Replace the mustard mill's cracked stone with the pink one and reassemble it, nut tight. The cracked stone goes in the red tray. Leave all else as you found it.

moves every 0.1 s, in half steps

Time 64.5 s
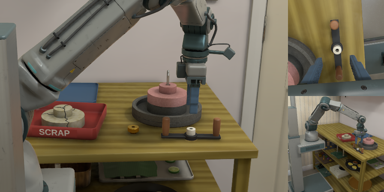C518 R529607546500600500502500400055e499513470

R503538492
R500516498
hold
hold
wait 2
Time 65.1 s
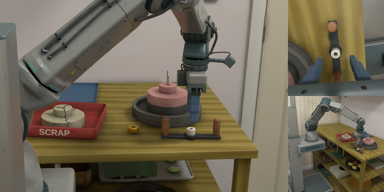C518 R529611546500600500502500400055e500515470

R500518502
R498540502
R498560502
R500564502500502500500e520530511
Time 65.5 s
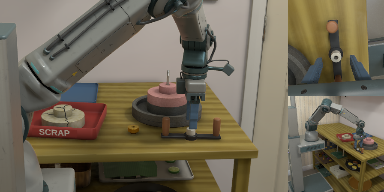C518 R529618546500600500502500400055e502518472

R500552502e519526509
R500532502e511516506
R500512500
hold
